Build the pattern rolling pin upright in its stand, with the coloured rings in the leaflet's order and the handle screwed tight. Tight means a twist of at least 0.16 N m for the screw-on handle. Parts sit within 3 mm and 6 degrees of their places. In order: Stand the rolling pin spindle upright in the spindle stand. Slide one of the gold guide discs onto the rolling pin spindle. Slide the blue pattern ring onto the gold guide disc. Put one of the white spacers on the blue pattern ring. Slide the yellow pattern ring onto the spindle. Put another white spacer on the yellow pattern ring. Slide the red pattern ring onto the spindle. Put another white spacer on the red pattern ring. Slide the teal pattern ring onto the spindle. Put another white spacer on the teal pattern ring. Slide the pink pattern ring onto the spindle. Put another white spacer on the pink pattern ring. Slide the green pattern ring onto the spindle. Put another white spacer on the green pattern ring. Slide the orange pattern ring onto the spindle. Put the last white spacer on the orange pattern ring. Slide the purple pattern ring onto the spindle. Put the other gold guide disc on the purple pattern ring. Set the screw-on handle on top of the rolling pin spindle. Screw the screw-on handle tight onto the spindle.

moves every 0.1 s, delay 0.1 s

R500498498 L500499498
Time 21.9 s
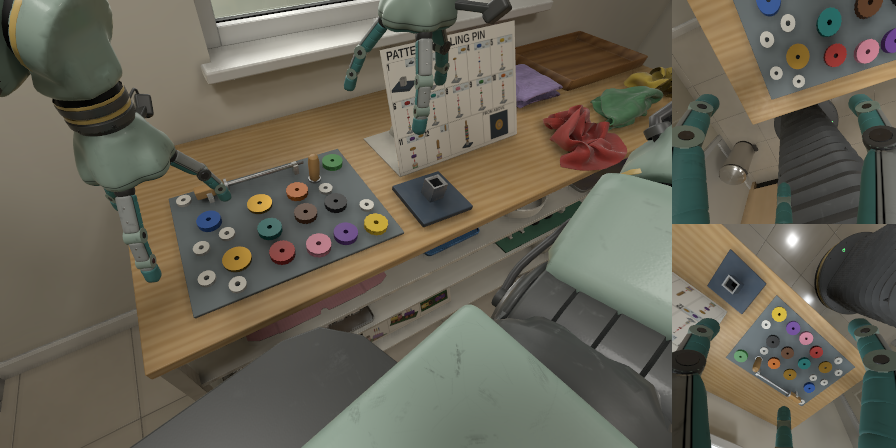C550 R523560363500600500421500439142t500418647i571541647m429541647e583498325 L442583321500600500579500561142t500582647i571459647m429459647e397530268 E463549

R500497498 L500497498
R500491498e498493502 L500492498e501494501
R500484498e498485502 L500483499e501486501
R500475498e497476502 L500475499e501477501
R500468498e497471501 L500468498e502471501
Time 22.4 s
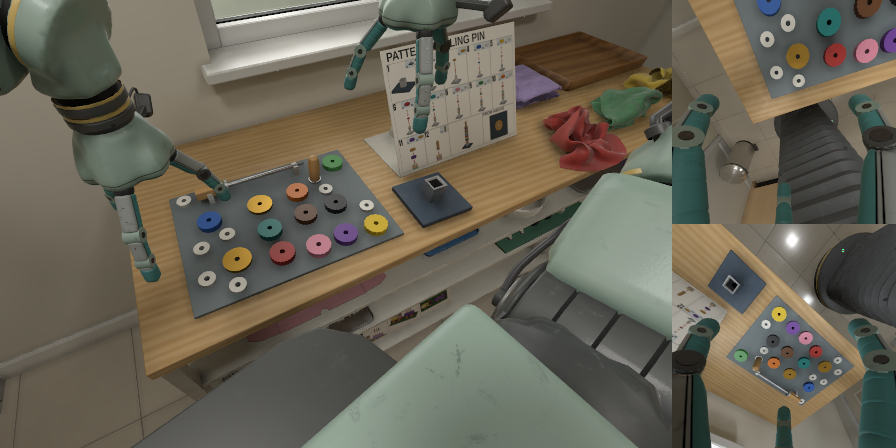C550 R523559363500600500421500439142t500418647i571541647m429541647e583497325 L443582321500600500579500561142t500582647i571459647m429459647e397528267 E463549

R500465498e496469501 L500466498e502469500
R500467499e497470501 L500467498e501470501
R500468499e497471502 L500469499e501471501
R500469499e497471502 L500469499e501472501
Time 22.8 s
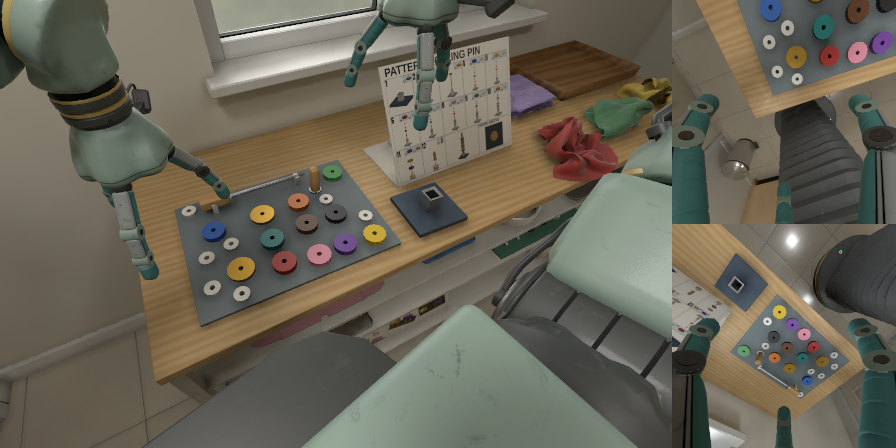C550 R523558363500600500421500439142t500418647i571541647m429541647e583497325 L442581321500600500579500561142t500582647i571459647m429459647e397528267 E463549

R500470498e497472502 L500471499e501472501
R500471498e497472502 L500471498e501473501
R500472498e498473502 L500472498e501474501
R500473498e498473503 L500472498e500474501
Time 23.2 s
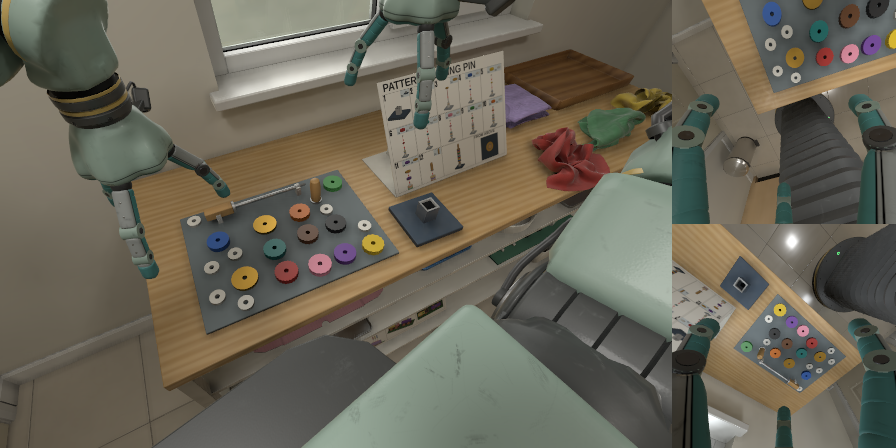C550 R523558363500600500421500439142t500418647i571541647m429541647e583496324 L443581321500600500579500561142t500582647i571459647m429459647e397527267 E463549

R499473498e498473503 L500473498e500475501
R499477498e499475505 L500477498e500477502
R500483498e498482504 L500484498e500484502
R500491498
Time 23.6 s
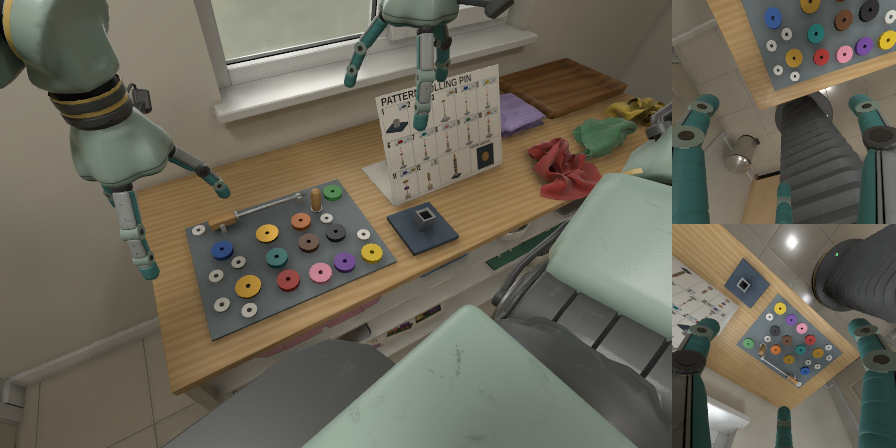C550 R523559363500600500421500439142t500418647i571541647m429541647e583497325 L443582321500600500579500561142t500582647i571459647m429459647e397528267 E463549

hold
hold
hold
hold
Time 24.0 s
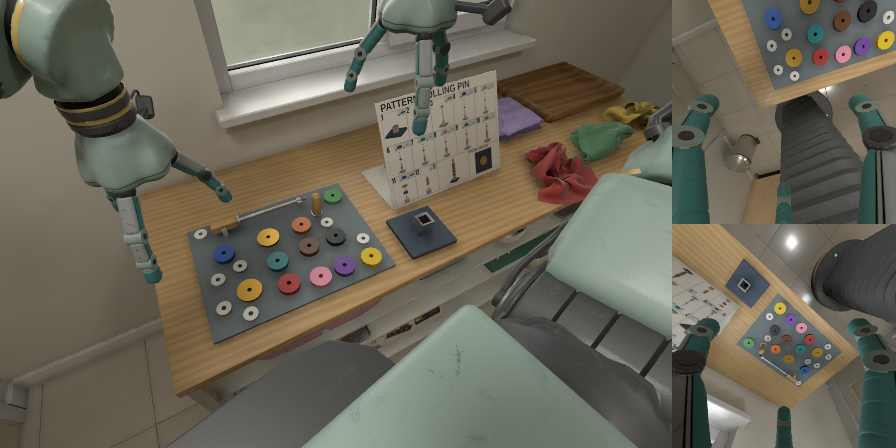C550 R523560363500600500421500439142t500418647i571541647m429541647e583498325 L443583321500600500579500561142t500582647i571459647m429459647e397530267 E463549

hold
hold
B501497495
B503491485
B506484472
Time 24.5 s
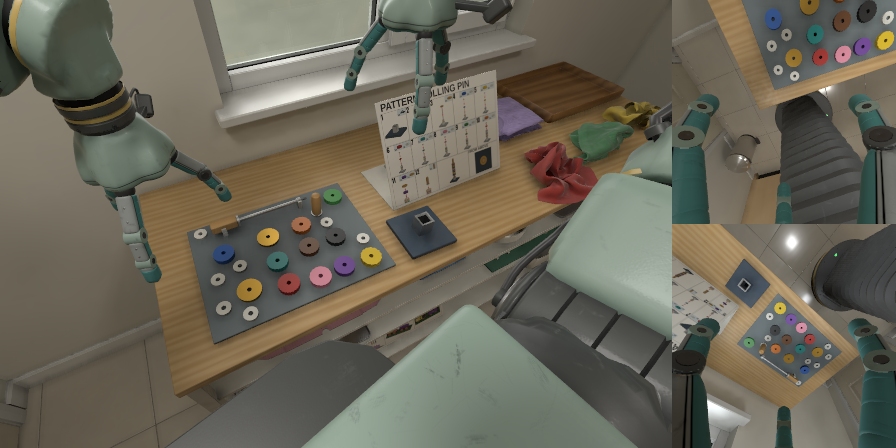C550 R524559363500600500421500439142t500418647i571541647m429541647e585498326 L443582321500600500579500561142t500582647i571459647m429459647e398530270 E463549

B509478460
B511471449
L503499502 B512465440
B514461432
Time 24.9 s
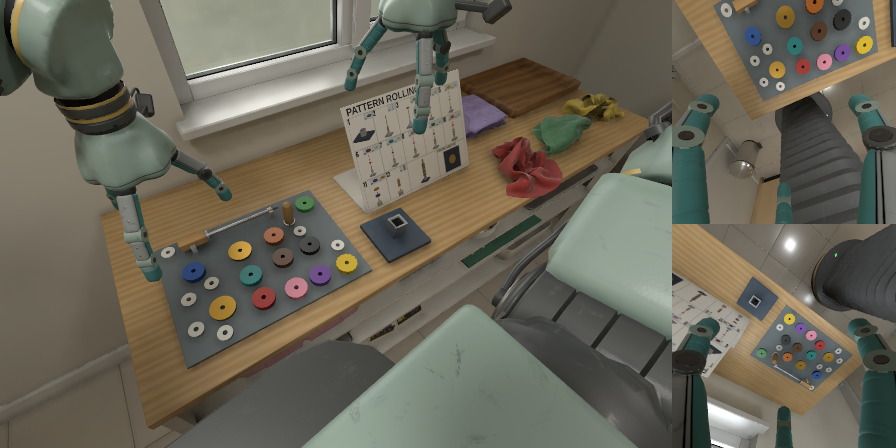C550 R524560363500600500421500439142t500418647i571541647m429541647e584498326 L443582321500600500579500561142t500582647i571459647m429459647e398530269 E463549

B515458425
B515455420
B515453418
B515453418
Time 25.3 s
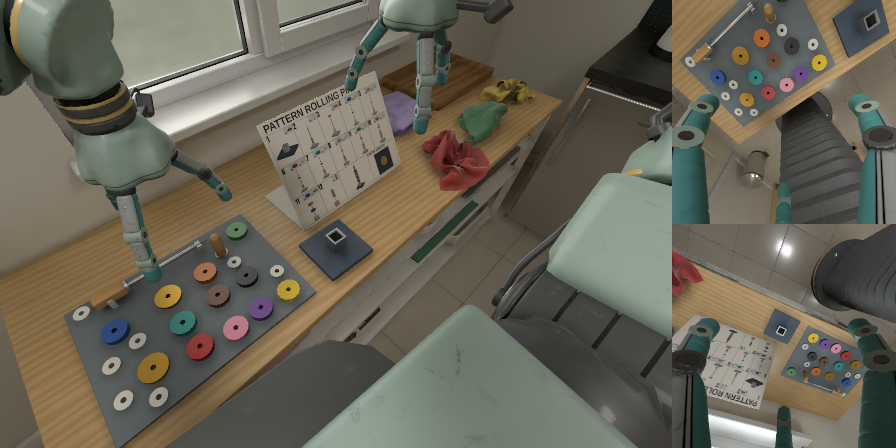C550 R524560363500600500421500439142t500418647i571541647m429541647e589498324 L443583321500600500579500561142t500582647i571459647m429459647e401529273 E463549

B515454420
B515456423
B514459429
B513463436
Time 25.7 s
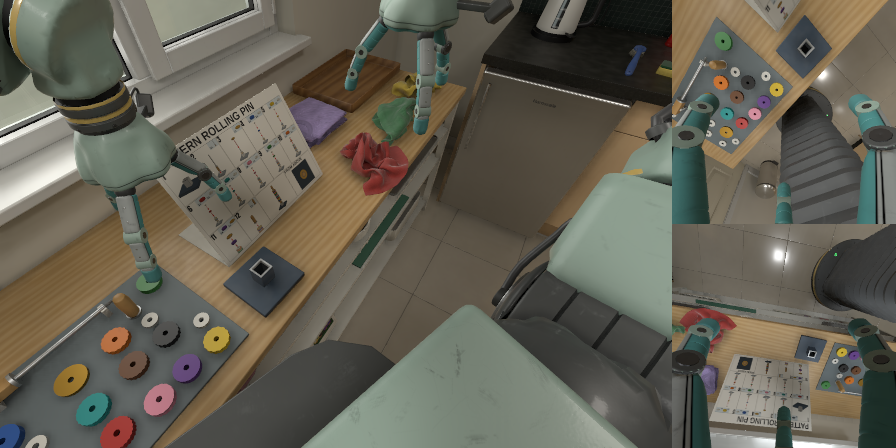C550 R524560362500600500421499439142t500418647i571541647m429541647e584498324 L443582320500600499579500561142t500582647i571459647m429459647e397529267 E463549

B511469445
B509475455
B507481466
B505488478
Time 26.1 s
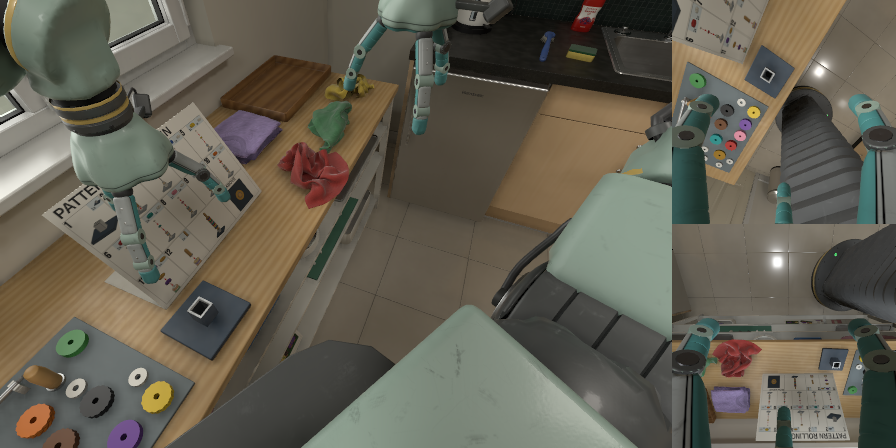C550 R523560362500600500421499439142t500418647i571541647m429541647e584497323 L442582320500600499579500561142t500582647i571459647m429459647e396529268 E463549

hold
hold
hold
hold
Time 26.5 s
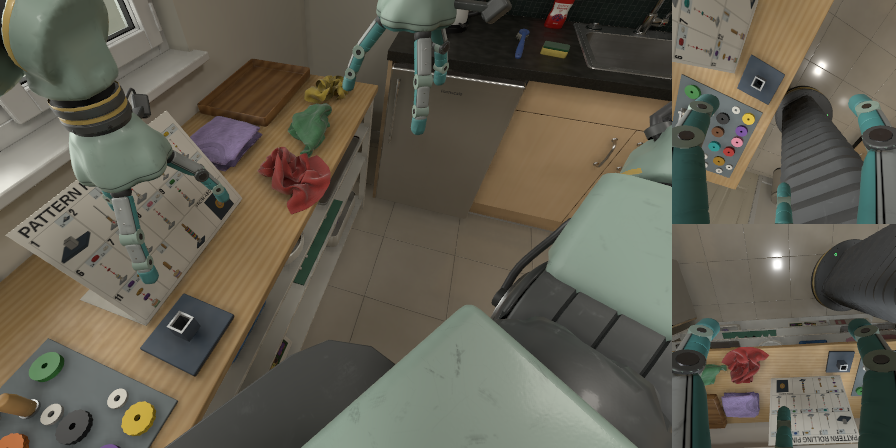C550 R523560362500600500421500439142t500418647i571541647m429541647e583497324 L442582320500600500579500561142t500582647i571459647m429459647e396529266 E463549

hold
hold
hold
hold
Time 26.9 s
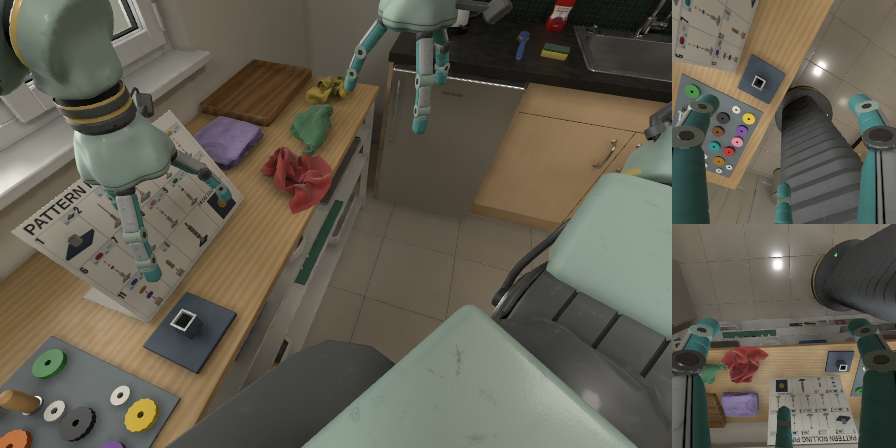C550 R524560363500600500421500439142t500418647i571541647m429541647e584498325 L443582321500600500579500561142t500582647i571459647m429459647e397530268 E463549

hold
hold
hold
hold
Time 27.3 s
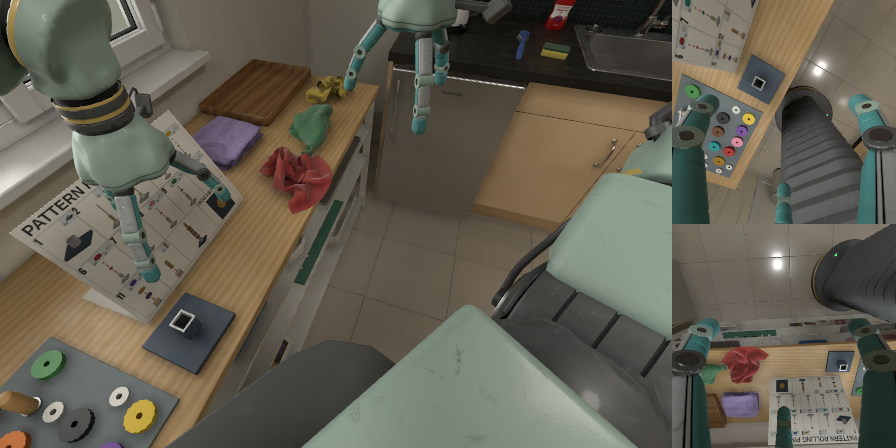C550 R523560363500600500421500439142t500418647i571541647m429541647e583498325 L442582321500600500579500561142t500582647i571459647m429459647e397529267 E463549

hold
E502500
E514501
E538501
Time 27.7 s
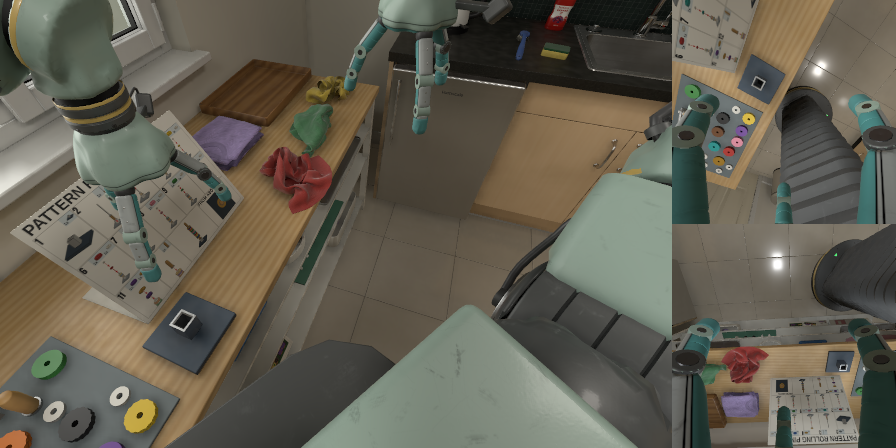C550 R524560363500600500421500439142t500418647i571541647m429541647e584498325 L443582321500600500579500561142t500582647i571459647m429459647e397529268 E463549

E570503
E602504
E630505
E651505
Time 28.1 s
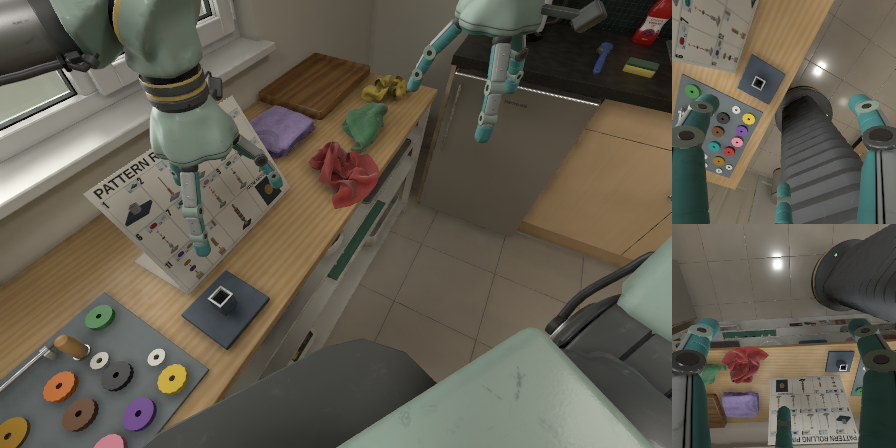C550 R561559350500600500407500464142t500418647i571541647m429541647e607498297 L471582334500600500593500536142t500582647i571459647m429459647e412529296 E479550

E663506
E665506
E657506
E640505
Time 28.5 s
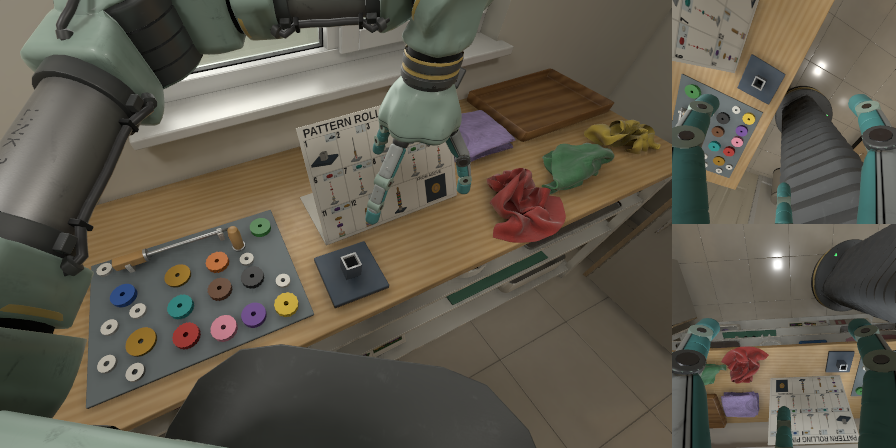C552 R622559287500600500405500530142t500418647i571541647m429541647e625497216 L541582329500600500595500470142t500582647i571459647m429459647e471529336 E518551

E615504
E584503
E550502
hold
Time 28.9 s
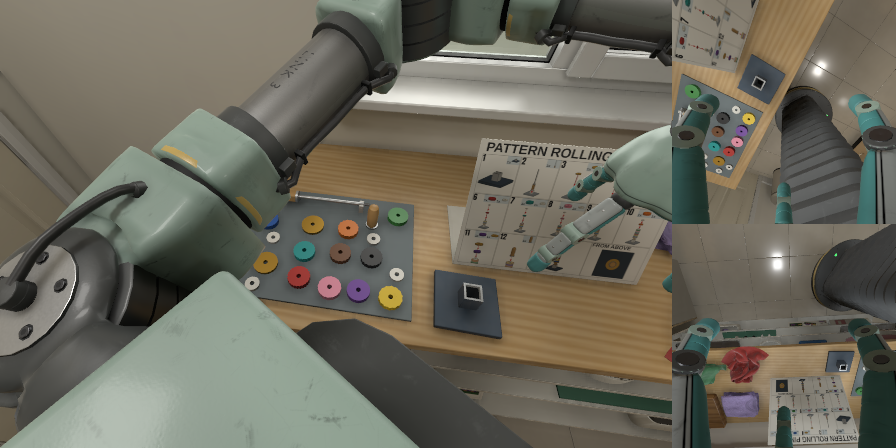C553 R634559225500600500429500570142t500418647i571541647m429541647e604497161 L582581300500600500571500430142t500582647i571459647m429459647e523528338 E545552

hold
hold
hold
hold
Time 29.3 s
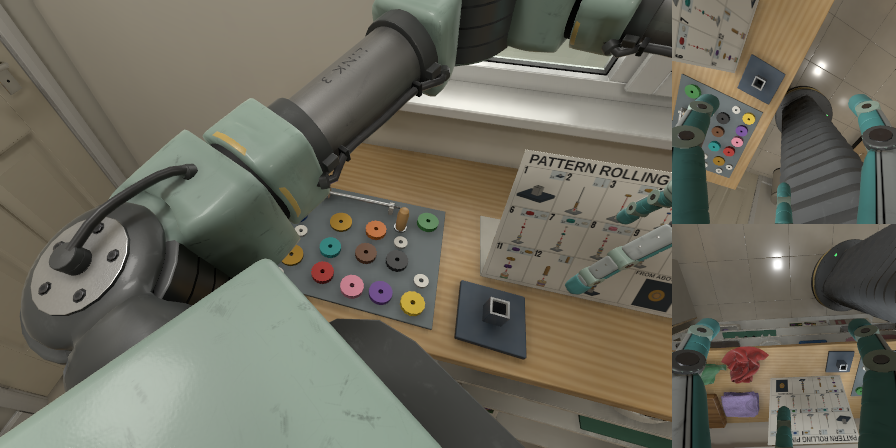C553 R633559218500600500433500574142t500418647i571541647m429541647e600497155 L585581295500600500567500426142t500582647i571459647m429459647e528528337 E548552

hold
L495501503501498500500t500495500i495503500m505503500
L491504507502497499500t500488500i489506500m511506500
L483509514503493499500t500488500i490506500m510506500
L476514521505490498500t500490500i491505500m509505500
L468519529507486498500t500494500i491506500m509506500
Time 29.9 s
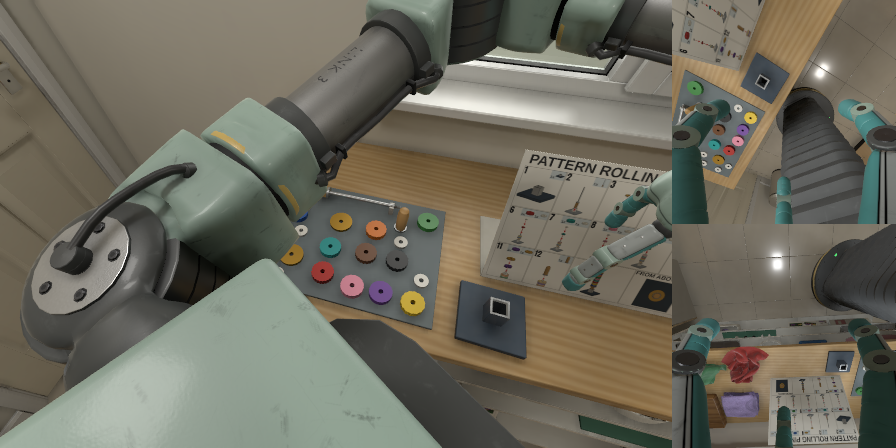C553 R633559218500600500433500574142t500418647i571541647m429541647e600497155 L581584299501600503572502431122t500569647i560466647m440466647e525530340 E548552

L463523534509483498500t500495500i490506500m510506500
L460526536509482499500t500495500i490505500m510505500
L459527536509481500500t500494500i490505500m510505500
L459527537509481500500t500493500i490506500m510506500
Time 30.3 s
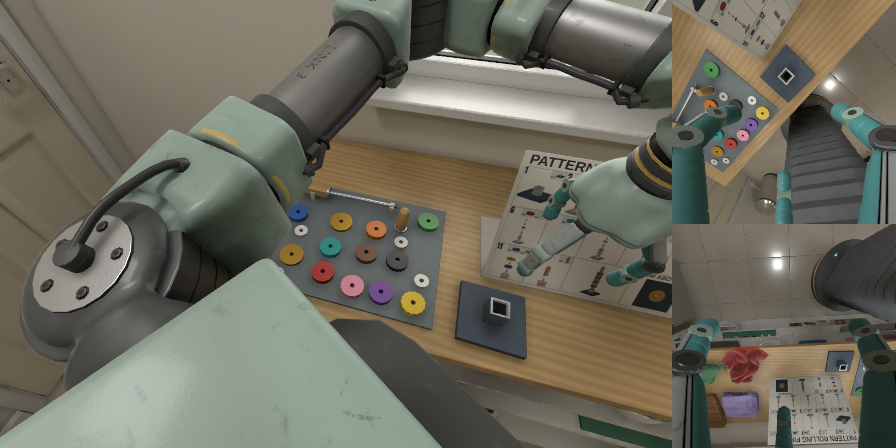C553 R633559218500600500433500574142t500418647i571541647m429541647e600497155 L569593311501599513584506446099t500562647i548472647m452472647e516533349 E548552

L460526537510481500500t500492500i490506500m510506500e472513520
L460526538510481501500t500491500i490506500m510506500e473514518
L460527538510481502500t500491500i490506500m510506500e473514517
L461527538510481502500t500491500i489506500m511506500e474513515
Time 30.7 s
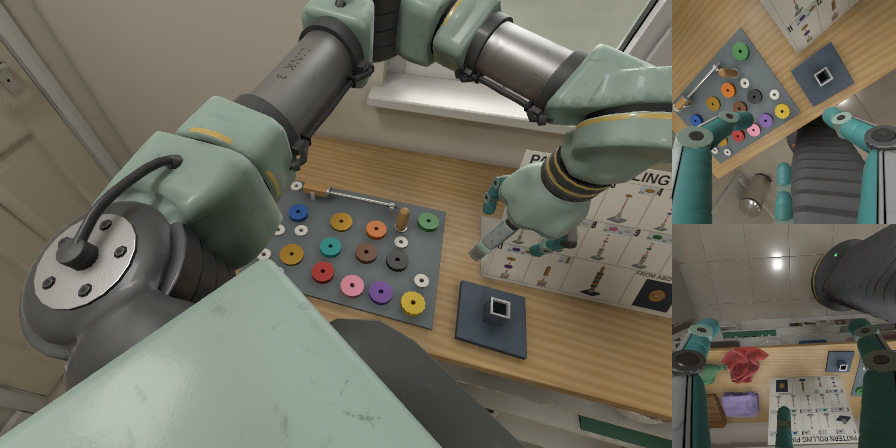C553 R633559218500600500433500574142t500418647i571541647m429541647e600497155 L558600322497597522593511464078t500553647i538478647m462478647e508536354 E548552

L462527539510481503500t500490500i489506500m511506500e476513513
L463526540509481503500t500488500i489506500m511506500
L464526541509481504500t500488500i495503500m505503500
L465527541509482504500t500487500i495503500m505503500
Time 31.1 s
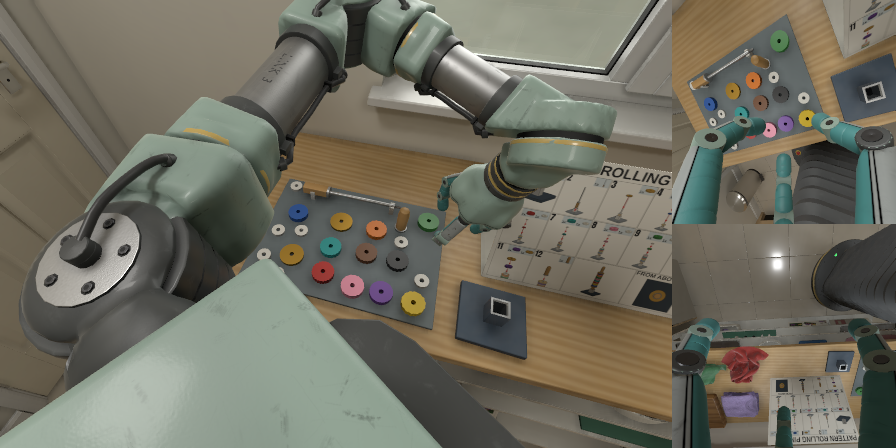C553 R633558218500600500433500574142t500418647i571541647m429541647e600497155 L544611337487594532598517490047t500538647i525486647m475486647e497542360 E548552

L466527542509482504500t500487500
L468527543509482505500t500496499i493504498m507504498
L469527544509481505500t500488495i481511491m519511491
L470527545508481506500t500495498i495503498m505503498
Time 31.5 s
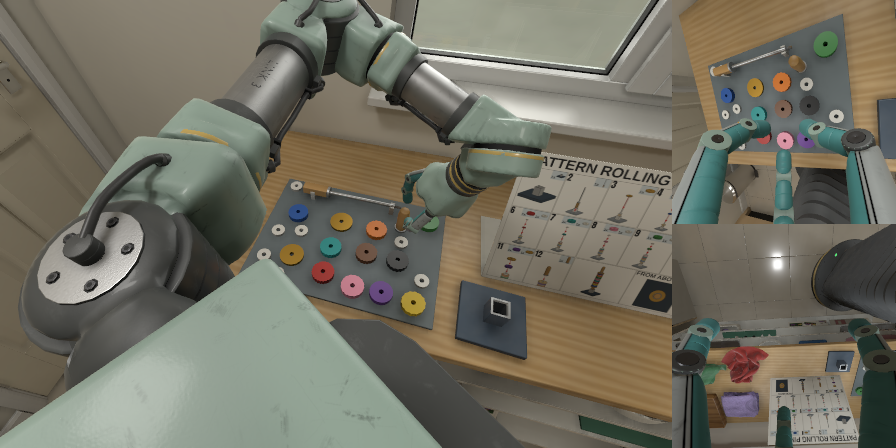C553 R633558218500600500433500574142t500418647i571541647m429541647e600497155 L535619349476590536597522509033t500528646i520488646m480488646e492545362 E548552

L470527545508481506500t500488496i490506495m510506495
L471527546507481506500t500504502i507496504m493496504
L472527546507482507500t500504503i509495504m491495504
L473526547507482507500
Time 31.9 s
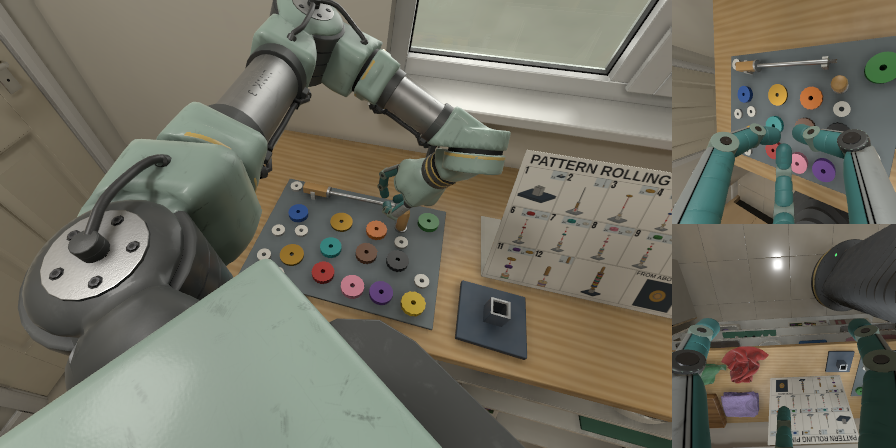C553 R633558218500600500433500574142t500418647i571541647m429541647e600497155 L524629366460584537589528535023t500523645i515491645m485491645e486551363 E548552

L473527547507482508500
L473526548507481507500
L474527548506481508500
L475526545505482508500
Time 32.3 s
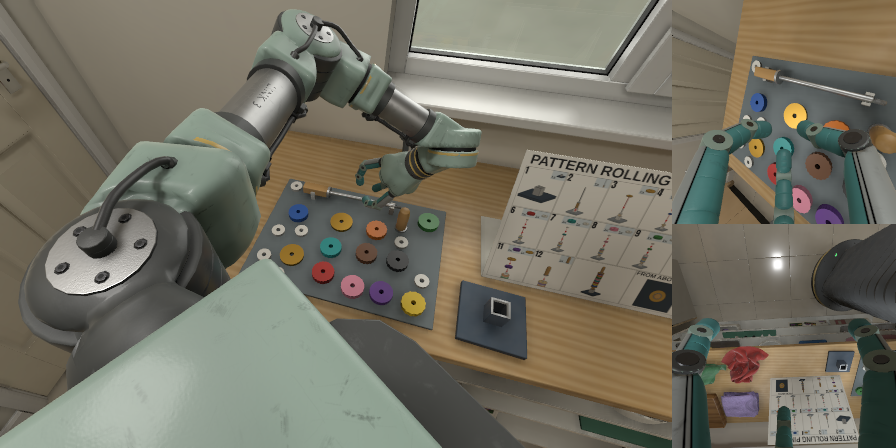C553 R633558218500600500433500574142t500418647i571541647m429541647e600497155 L516637380447578533579532553032t500525647i520488647m480488647e486555363 E548552

L477525542505482508500
L481522534504484508500
L485519528503486507500
L487518523502491505500
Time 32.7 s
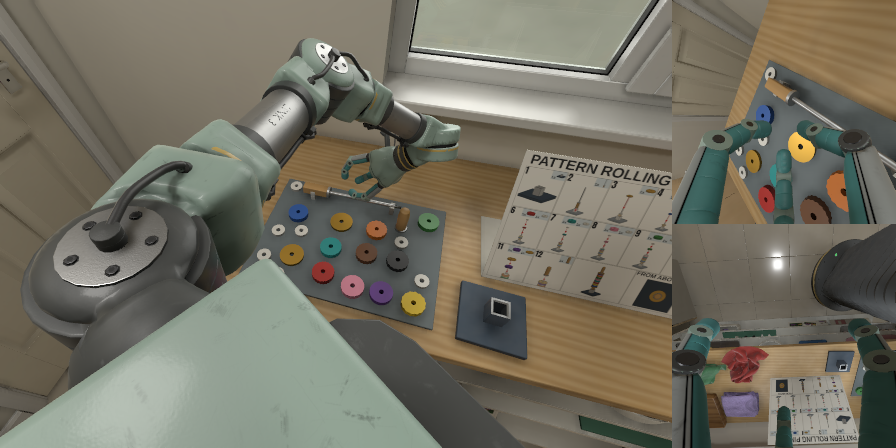C553 R633558218500600500433500574142t500418647i571541647m429541647e600497155 L508646394432570523561536570032t500525647i521488647m479488647e492566361 E548552

L488519519502495502500
L490518514
L494515509
L497509504
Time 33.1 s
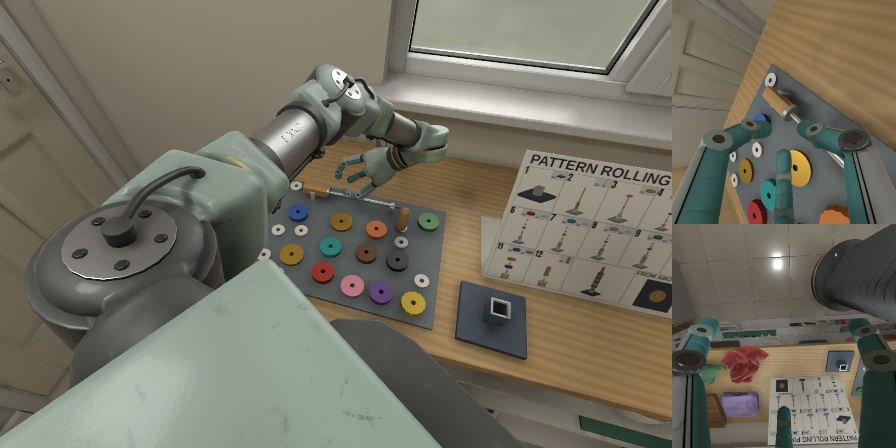C553 R633558218500600500433500574142t500418647i571541647m429541647e600497155 L505652399430568520557537574032t500525647i521488647m479488647e495572358 E548552

L498504501500500500500
hold
hold
hold
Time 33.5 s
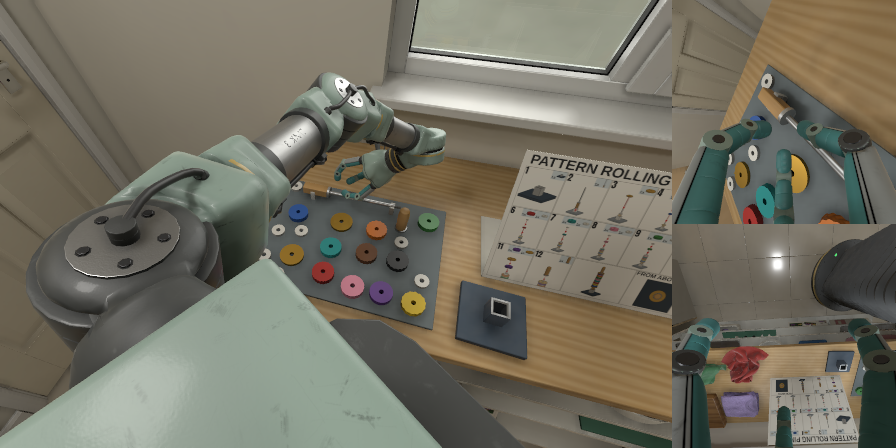C553 R633558218500600500433500574142t500418647i571541647m429541647e600497155 L504654400430568520557537574032t500525647i521488647m479488647e495574358 E548552

hold
hold
hold
L498497499
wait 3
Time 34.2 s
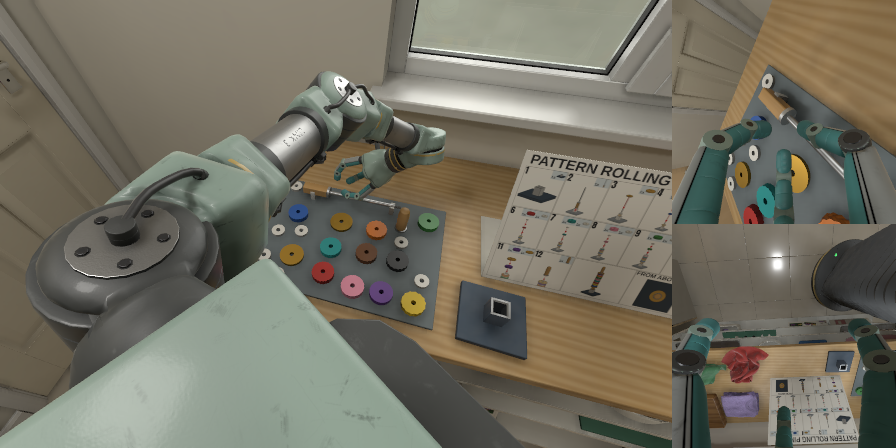C553 R633558218500600500433500574142t500418647i571541647m429541647e600497155 L504653400430568520557537574032t500525647i521488647m479488647e495573358 E548552

hold
L498503500
L497509501
L497516501
L497520501500500499500
L498521500
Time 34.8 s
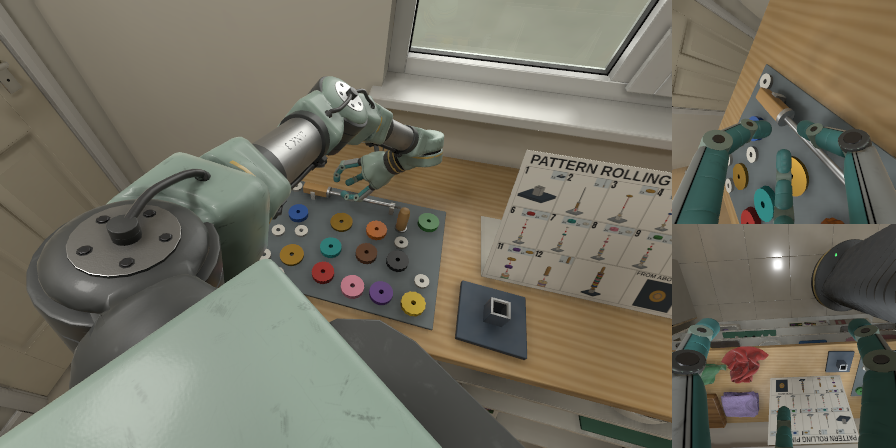C553 R633558218500600500433500574142t500418647i571541647m429541647e600497155 L504657400429568520557537574032t500525647i521488647m479488647e496577357 E548552

L498520500
L498517499
L498514499
L499508499
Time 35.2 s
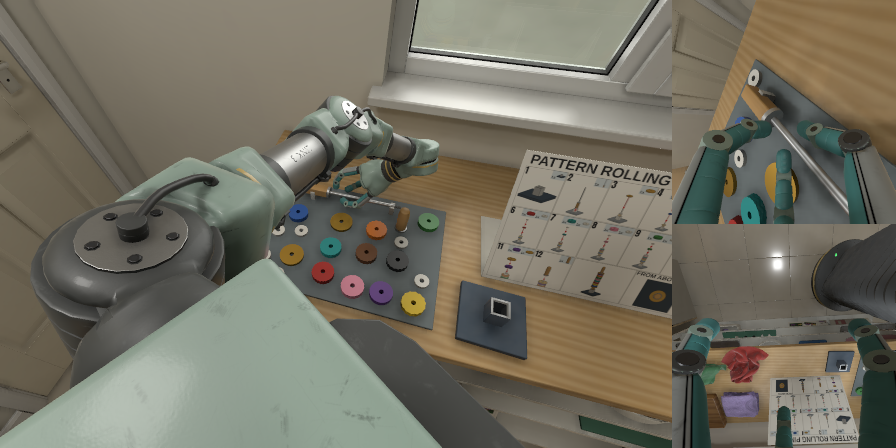C553 R633558218500600500433500574142t500418647i571541647m429541647e600497155 L503664401430568520557537574032t500525647i521488647m479488647e498583354 E548552

hold
L499500499
Lt500495500i496502500m504502500
Lt500494500i496503500m504503500
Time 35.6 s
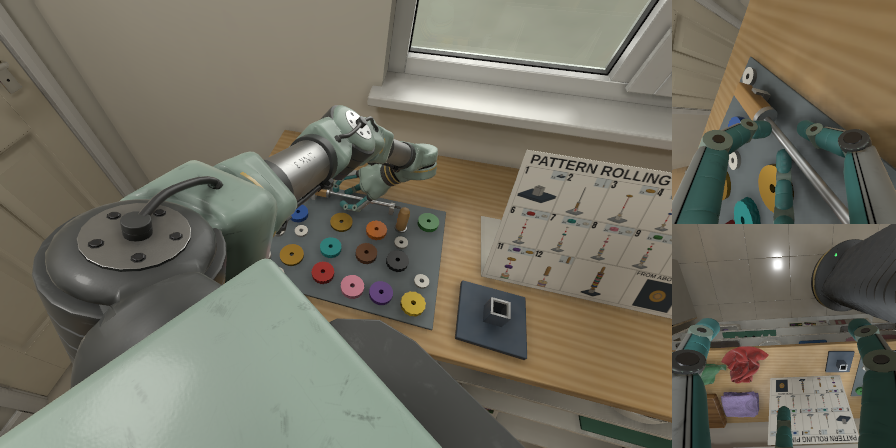C553 R633558218500600500433500574142t500418647i571541647m429541647e600497155 L503665401430569520557536574032t500524647i521488647m479488647e499584353 E548552

Lt500494500i496503500m504503500
Lt500494500i495503500m505503500
Lt500494500i495502500m505502500
Lt500494500i499500500m505502500
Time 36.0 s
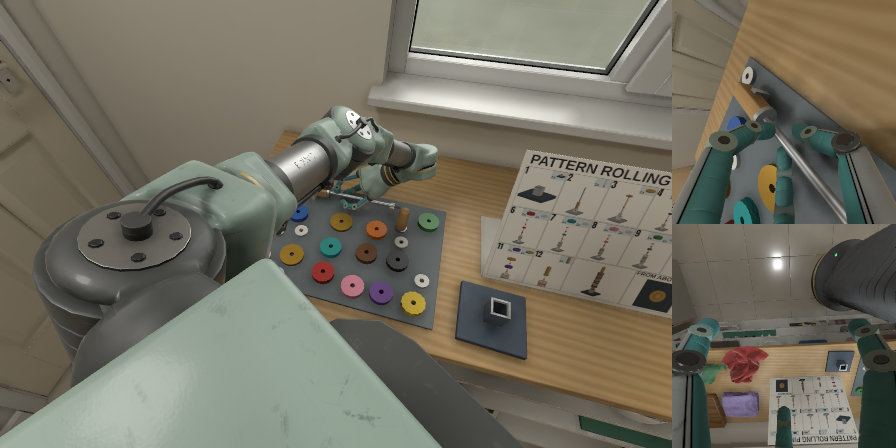C553 R633558218500600500433500574142t500418647i571541647m429541647e600497155 L504665401430569520557536574019t500517647i516491647m485491647e499584353 E548552

Lt500494500m505503500
Lt500494500m505503500
Lt500494500m505503500
Lt500497498i495503498m503502498
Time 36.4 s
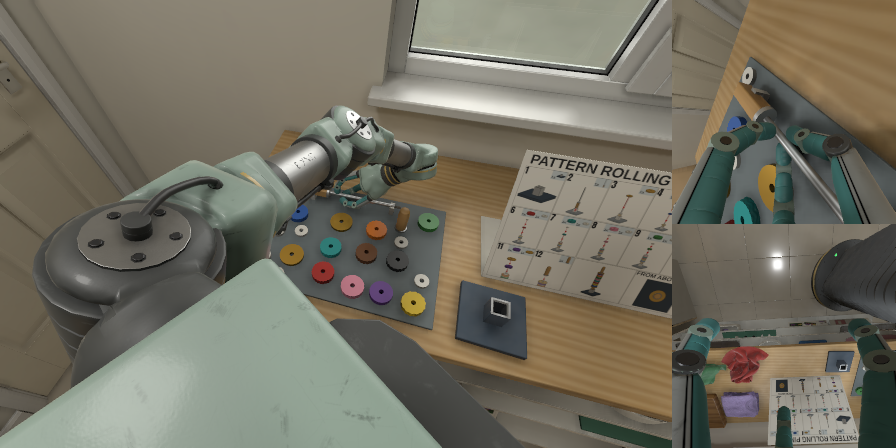C553 R633558218500600500433500574142t500418647i571541647m429541647e600497155 L504665401430569520557536574012t500511647i516491647m489493647e499584353 E548552

Lt500493496i489507495m509506494
Lt500491494i485509493m512508492
Li486508493
hold
Lt500490495m513507492
hold
Li486508492
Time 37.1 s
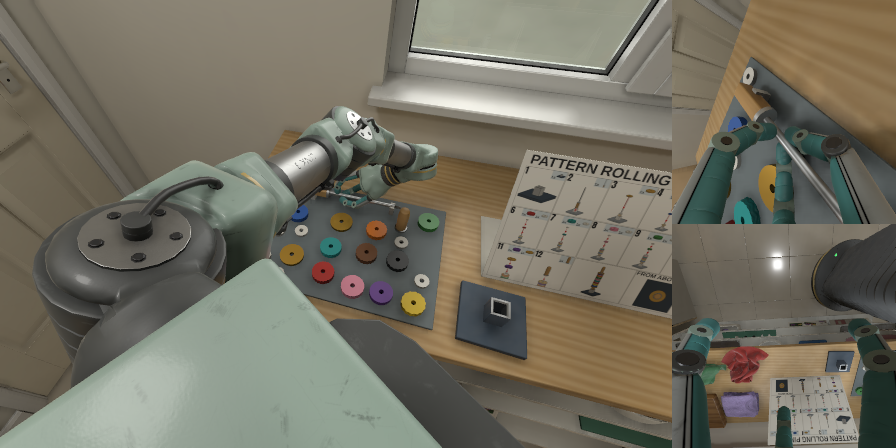C553 R633558218500600500433500574142t500418647i571541647m429541647e600497155 L503665401430568520557537574010t500510647i515491647m490494647e499584353 E548552

Lt500490494i485508492m514507491
hold
L499496499t500489494
L499490499i484509491m515508490
L499481499t500488494i483509491m516508490
L498473500t500488493i483510490
L498467500t500488493i484509491m516509490
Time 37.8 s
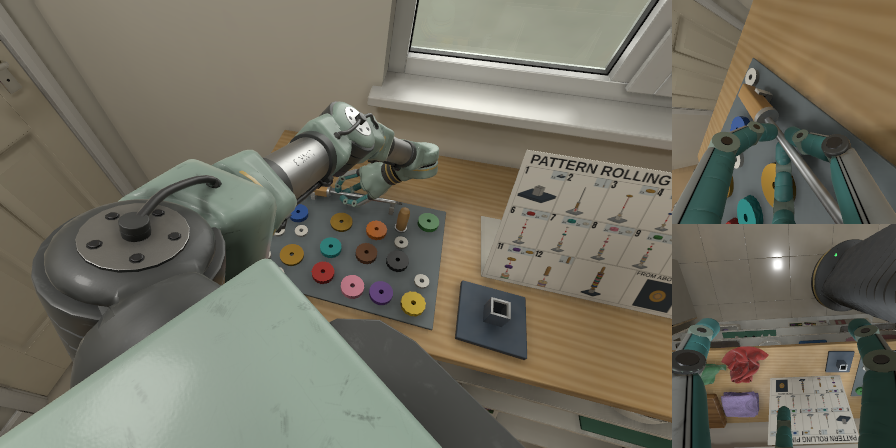C553 R633558218500600500433500574142t500418647i571541647m429541647e600497155 L504662400430568520557536574008t500509646i513492646m491494646e497580355 E548552

L498464499t500490494i489506494m513508491e489475512
L501459497t500492496i494503497m511507493e490473511
L505453493499500499500t500491495i493503496m512508492
L513452485498500495500t500489495i492504496m514509491
